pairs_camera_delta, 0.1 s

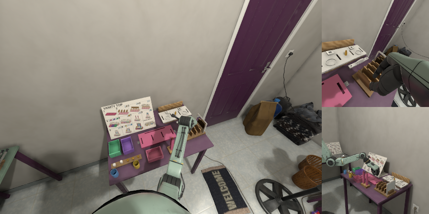R 195 157 966, -12 60 79, 74 -47 48, 6, tips 19 38 148, 21 73 150, 8 53 90, -14 48 80. Base. Head -23 43. Camera 955, 0 -73 -69

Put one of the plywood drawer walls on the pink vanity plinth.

position x=+4 y=+3 z=+17 rotation rx=+0.5 ry=+3.9 rz=+4.7 grip=+1 thumb thumb_x=+0 thumb_y=+0 thumb_z=+0 index index_x=+0 index_y=+0 index_z=+0 middle middle_x=+0 middle_y=+0 middle_z=+0 ring ring_x=+0 ring_y=+0 ring_z=+0 | base forward=+0 left=+0 turn_left=+0.0 | head pan=+0.0 tilt=+0.1
